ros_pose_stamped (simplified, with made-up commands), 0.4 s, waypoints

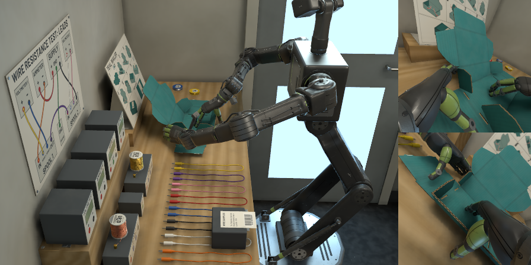R 447 -123 13, 5 0 -100, 99 16 5, 96, tips 15 -14 122, 21 106 124, 3 112 125, -12 107 122, -28 104 102. L 552 -16 30, -31 -76 -57, -91 41 -7, 96, tips 15 36 106, 19 -130 107, 4 -130 108, -13 -131 105, -30 -123 86. Base. Camera 449 1630 1051, 2 -85 -53, -100 -2 0
right_pose: {position: {x: 0.4468, y: -0.1226, z: 0.0126}, orientation: {x: 0.649, y: 0.760, z: 0.016, w: 0.020}}
right_gripper: {position: 0.0960}
right_thumb: {thumb_x: 0.0146, thumb_y: -0.0137, thumb_z: 0.1223}
right_index: {index_x: 0.0212, index_y: 0.1063, index_z: 0.1240}
right_middle: {middle_x: 0.0035, middle_y: 0.1115, middle_z: 0.1248}
right_ring: {ring_x: -0.0125, ring_y: 0.1069, ring_z: 0.1215}
right_little: {little_x: -0.0280, little_y: 0.1044, little_z: 0.1021}
left_pose: {position: {x: 0.5522, y: -0.0160, z: 0.0303}, orientation: {x: 0.467, y: -0.754, z: 0.274, w: 0.372}}
left_gripper: {position: 0.0960}
left_thumb: {thumb_x: 0.0149, thumb_y: 0.0360, thumb_z: 0.1062}
left_index: {index_x: 0.0187, index_y: -0.1301, index_z: 0.1065}
left_middle: {middle_x: 0.0040, middle_y: -0.1303, middle_z: 0.1084}
left_ring: {ring_x: -0.0126, ring_y: -0.1311, ring_z: 0.1046}
left_little: {little_x: -0.0303, little_y: -0.1228, little_z: 0.0862}
base: {forward: 0.0000, left: 0.0000, turn_left: 0.000}

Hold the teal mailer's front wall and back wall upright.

right_pose: {position: {x: 0.4434, y: -0.1238, z: -0.0020}, orientation: {x: 0.648, y: 0.761, z: -0.005, w: 0.001}}
right_gripper: {position: 0.0925}
right_thumb: {thumb_x: 0.0155, thumb_y: -0.0112, thumb_z: 0.1236}
right_index: {index_x: 0.0210, index_y: 0.1069, index_z: 0.1237}
right_middle: {middle_x: 0.0045, middle_y: 0.1043, middle_z: 0.1267}
right_ring: {ring_x: -0.0126, ring_y: 0.1076, ring_z: 0.1218}
right_little: {little_x: -0.0284, little_y: 0.1051, little_z: 0.1019}
left_pose: {position: {x: 0.5256, y: -0.0235, z: 0.0346}, orientation: {x: 0.468, y: -0.753, z: 0.295, w: 0.357}}
left_thumb: {thumb_x: 0.0149, thumb_y: 0.0359, thumb_z: 0.1062}
left_index: {index_x: 0.0227, index_y: -0.1301, index_z: 0.1066}
left_middle: {middle_x: 0.0042, middle_y: -0.1300, middle_z: 0.1082}
left_ring: {ring_x: -0.0122, ring_y: -0.1305, ring_z: 0.1039}
left_little: {little_x: -0.0306, little_y: -0.1245, little_z: 0.0842}
base: {forward: -0.0003, left: -0.0001, turn_left: 0.000}
